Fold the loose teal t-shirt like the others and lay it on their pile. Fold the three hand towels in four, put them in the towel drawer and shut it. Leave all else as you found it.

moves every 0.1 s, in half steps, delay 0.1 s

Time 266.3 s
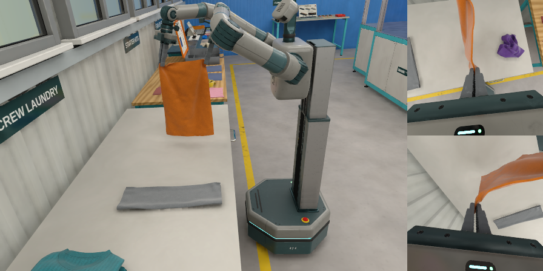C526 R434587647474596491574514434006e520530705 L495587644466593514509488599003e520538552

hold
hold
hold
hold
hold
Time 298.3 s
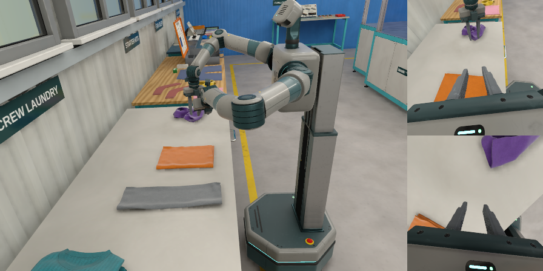C526 R473674680497600498590504542045e521570743 L488639597483563576598500522039e530586467

B500491500
B500480500
B500470500
L505498512 B500460500
B500452499
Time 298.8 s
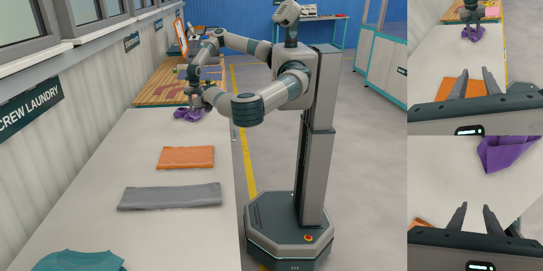C526 R473674692497600499590504542045e521571756 L489639608483563576598500521039e530586479

B500444500
R502498500 B500439500
B500434500
B499432499
B499430499
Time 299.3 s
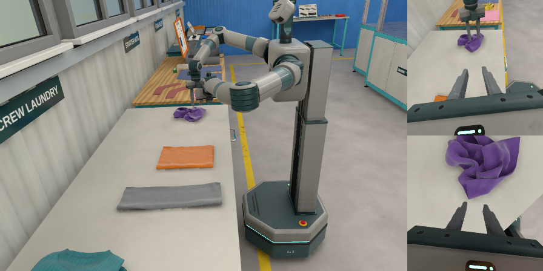C526 R475674725497600499591504542045e523570788 L490639641483563576598500521039e532586512

B500431500
B500433500
B500437500
B500443499
B500450500
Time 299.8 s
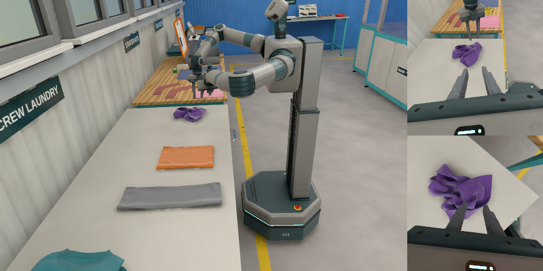C526 R476674760497600498591504542045e524570822 L491639677483563576598500521039e533586546

B500457500
B500466500
B500476499
B500487499
hold
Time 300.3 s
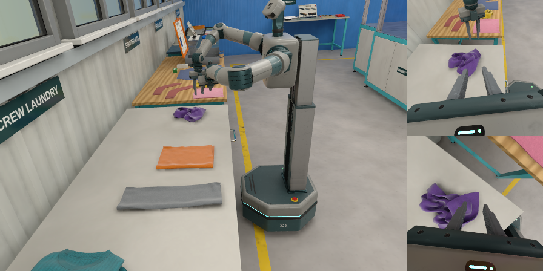C526 R477674776496600498591504542045e525570839 L492639693483563576598500521039e534586562

hold
hold
hold
hold
R500512504500498500500
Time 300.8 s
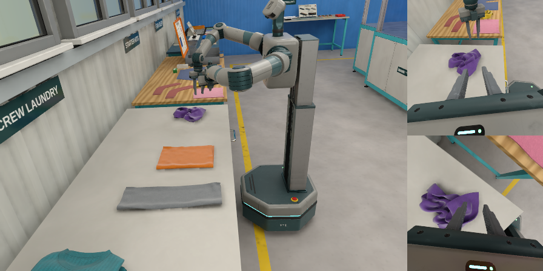C526 R477674776497600499591504542045e525570839 L492639692484563576598500521039e534586562

R500528500500494500500
R498548498500490500500
R498562498500486500500
R496576500500484500500e486564497
R494584500500482500497e483574493
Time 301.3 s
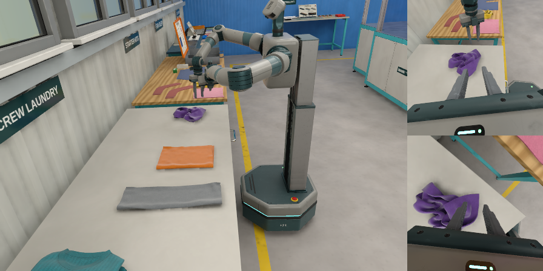C526 R476684776497600498588503548045e523577838 L492639692484563576598500521039e534586562

R494584500500484500500
R494578500500484502500
R496566500500486502500
R498552500498488502500
R500534500
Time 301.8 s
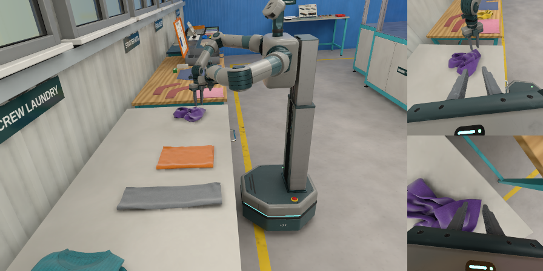C526 R475699776497600498582503557042e520588836 L492639692484563576598500521039e534586562

hold
hold
hold
hold
R504502498
R506508496
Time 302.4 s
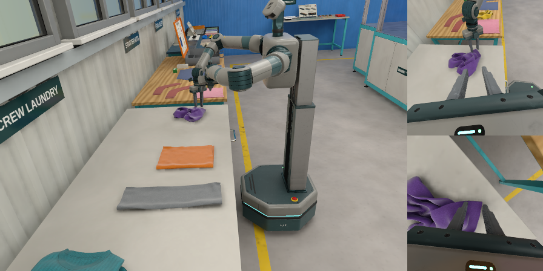C526 R475701776497600497581504559042e520590836 L492639692484563576598500521039e534586562

hold
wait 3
R502498500
R502500500
R502502500
R502504500
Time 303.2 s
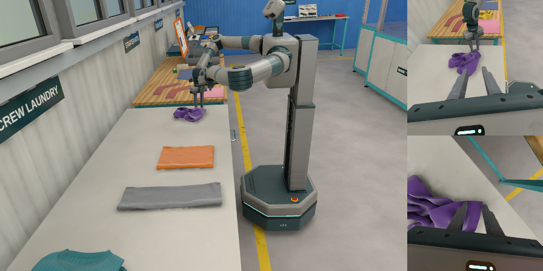C526 R475703775497600497581504559042e520591836 L492639692484563576598500521039e534586562

R502506500
R502506500
hold
hold
hold
R502504500500500500493
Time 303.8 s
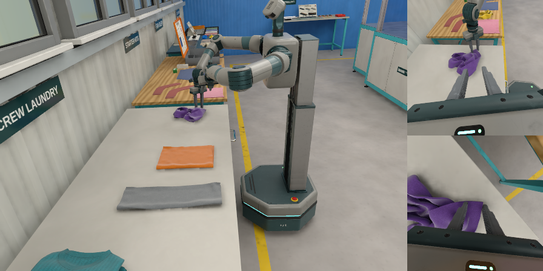C526 R475703775497600497581504559042e520591835 L492639692484563576598500521039e534586562

R500504498
R500504498500500500495
R500504498
R500504498500500500495
hold
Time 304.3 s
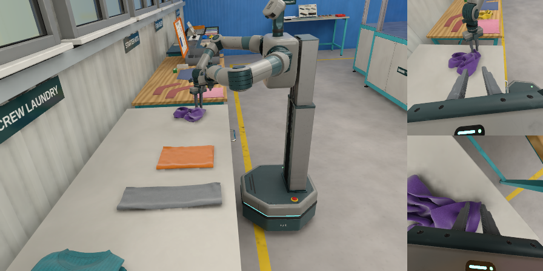C526 R474703774496600497581504559026e519591835 L492639692484563576598500521039e534586562

R500504498502500500494
R498504498
R498504498502500498495
R498506498
R500506498500500500495
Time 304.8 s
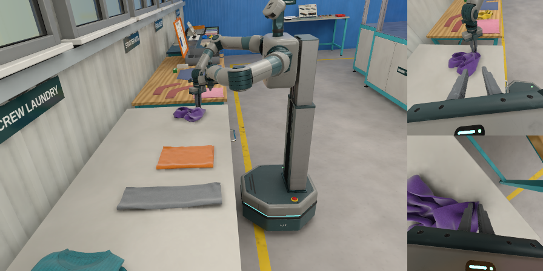C526 R474703774497600498581504559015e519591834 L492639692484563576598500521039e534586562

R498504498
R500504498500500500496
R498506498
hold
R498504498
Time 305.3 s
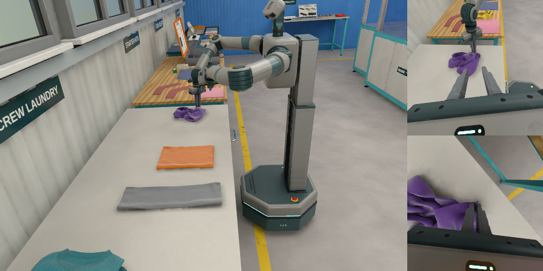C526 R473703773497600498581504558007e518592833 L492639692483563576598500521039e534586562

hold
hold
R502506500
hold
R502504500
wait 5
R500478496
R499454492
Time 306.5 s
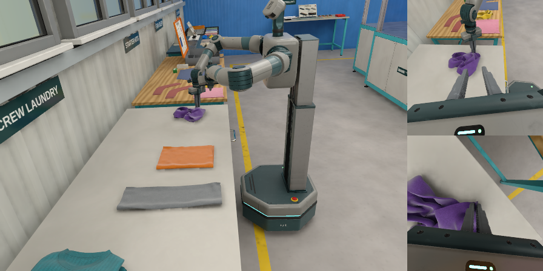C526 R472703773497600498581504558007e518592833 L492639692484563576598500521039e534586562

R497432488
R497420488
R499414488e504452502
R499410486e502450498
R501406484500502502500e504446498
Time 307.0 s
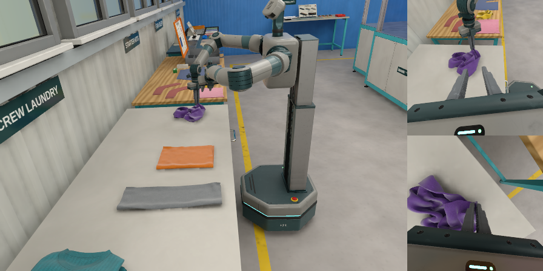C526 R472690771497600498581504559006e519583834 L492639692484563576598500521039e534586562

R501402482500504502500e506446500
R503398482498504504500e510444501
R503392480498506504500
R504388478498506504500
R504382476500506504500
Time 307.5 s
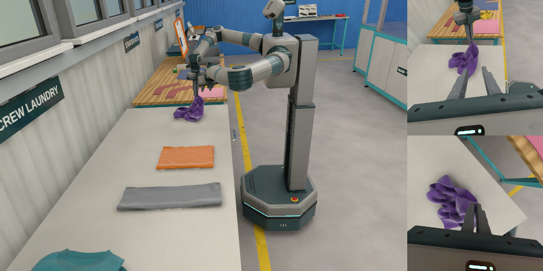C526 R471670767494600497582506556006e521571835 L492639692484563576598500521039e534586562

R504380476500506504500
R504376474498506504500e511436489
R506376475498506504500e513432487
R506372475498506504500
R508374477498506506500
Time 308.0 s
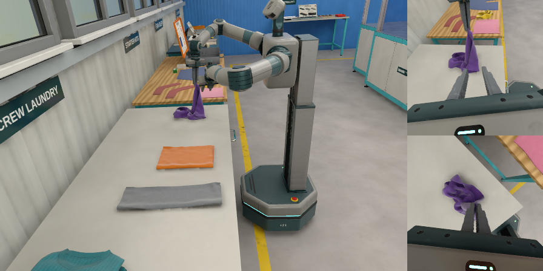C526 R472645762491600497584509553006e524558833 L492639692484563576598500521039e534586562

R509374479498506506500
R510376479498506506500
R513378481498506506500e521440484
R515382483e521440484
R515384483498504506500e523442484
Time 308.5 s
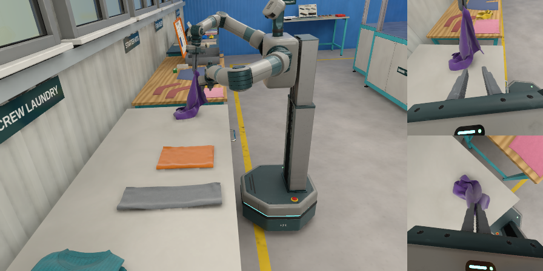C526 R473621758486599496586514549006e529546831 L492639692484563576598500521039e534586562

R515390485498504506500e521448484
R517396487498504506500
R517400489498504504500
R517404489498504504500
R517408489498504504500
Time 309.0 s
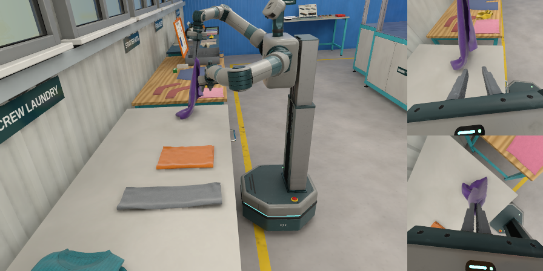C526 R476599755483598496587517546006e534536829 L492639692484563576598500521039e534586562

R519414491498504504500
R517416491498504504500e519460483
R518422493500504504500
R514444495
R510468497500502502500
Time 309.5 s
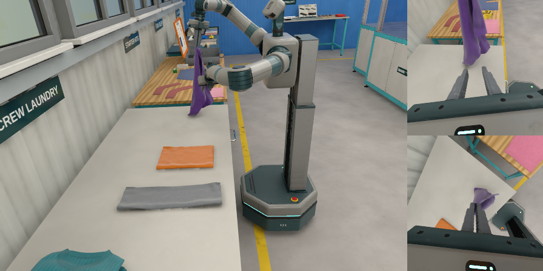C526 R479582753480598496588520544006e538528826 L492639692484563576598500521039e534586562

hold
hold
hold
hold
hold
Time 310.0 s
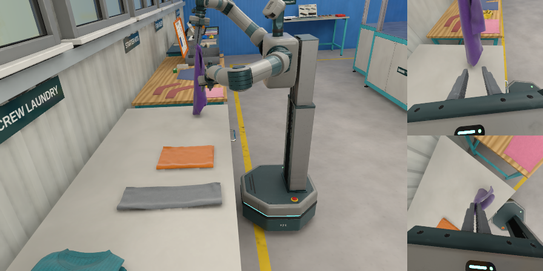C526 R479580752479598496588520543006e538528826 L492639692484563576598500521039e533586562

hold
hold
hold
hold
hold
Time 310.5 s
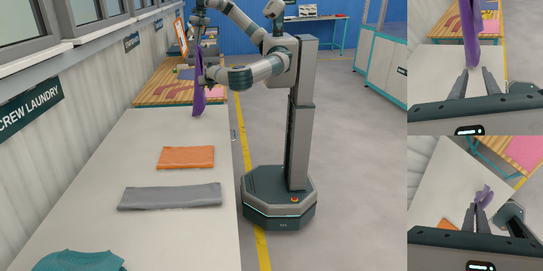C526 R479580752479598496588521543006e538528826 L492639692484563576598500521039e534586562

R504498502
hold
hold
hold
hold
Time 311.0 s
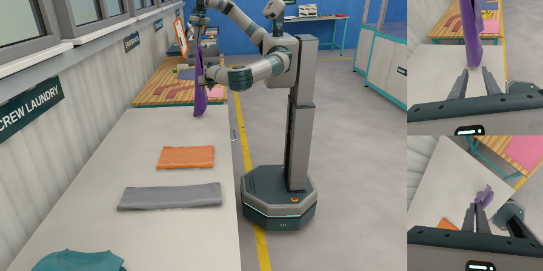C526 R480580752479598496588521543006e539528826 L492639692484563576598500521039e534586562

hold
hold
hold
hold
hold
